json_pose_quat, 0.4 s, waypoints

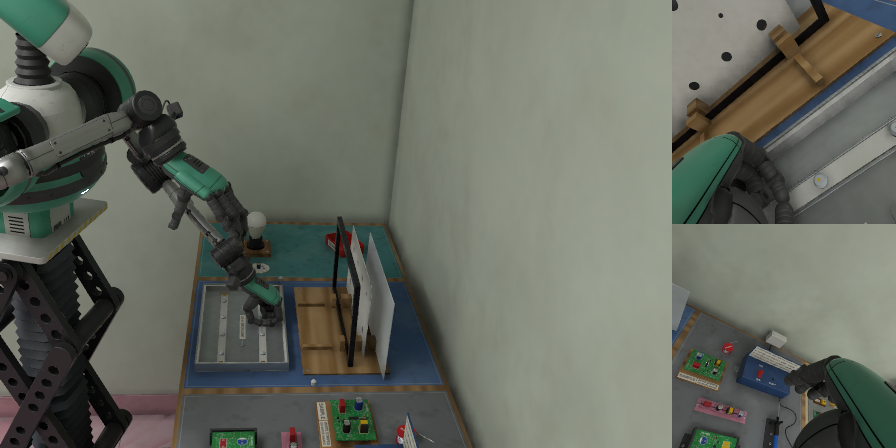R 422 -221 472, 0 0 -100, 100 0 0, 96, tips 15 -12 123, 21 106 124, 4 106 125, -13 107 122, -28 104 102. L 420 197 1, -7 -2 -100, -96 -27 8, 0, tips 17 -38 106, 20 -52 106, 7 -43 74, -10 -40 66, -21 -39 60. Base. Camera 779 -1264 1015, -12 89 -43, 98 17 7
{"right": {"position": [0.422, -0.221, 0.472], "rotation": [0.000, 0.707, 0.707, -0.001], "gripper": 0.096, "thumb": [0.015, -0.012, 0.123], "index": [0.021, 0.106, 0.124], "middle": [0.004, 0.106, 0.125], "ring": [-0.013, 0.107, 0.122], "little": [-0.028, 0.104, 0.102]}, "left": {"position": [0.420, 0.197, 0.001], "rotation": [0.032, 0.797, -0.603, -0.022], "gripper": 0.000, "thumb": [0.017, -0.038, 0.106], "index": [0.020, -0.052, 0.106], "middle": [0.007, -0.043, 0.074], "ring": [-0.010, -0.040, 0.066], "little": [-0.021, -0.039, 0.060]}, "base": [0.000, 0.000, 0.000]}

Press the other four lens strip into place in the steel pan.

{"right": {"position": [0.423, -0.221, 0.471]}, "left": {"position": [0.416, 0.196, 0.002], "rotation": [0.035, 0.796, -0.604, -0.027], "thumb": [0.019, -0.045, 0.103], "index": [0.020, -0.048, 0.105], "middle": [0.006, -0.043, 0.074], "little": [-0.021, -0.039, 0.059]}}
